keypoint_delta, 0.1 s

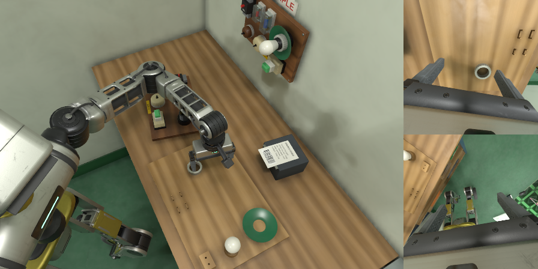R -153 602 -12, 0 100 0, -22 0 -98, 110. L 23 841 471, -1 100 0, -97 -1 -26, 110. Base. Camera 933, -1 82 57, 100 1 0

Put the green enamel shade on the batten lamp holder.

R500500500 L535505462500500500500500500 B500500500
